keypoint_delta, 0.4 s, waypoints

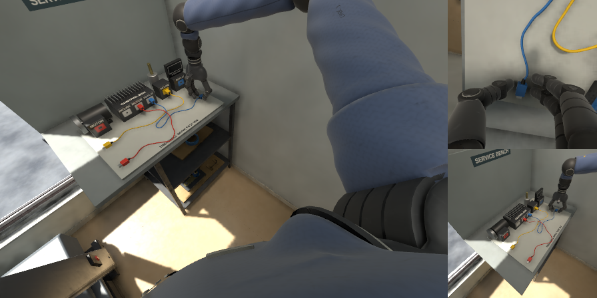R -129 563 797, 1 100 3, -87 -1 49, 32, tips 0 -28 176, 15 26 178, -15 27 178. Base. Camera 598, 0 79 61, 100 0 0

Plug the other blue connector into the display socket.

R502507499501501497493500501t500500500i500501501m500500500 B500500500
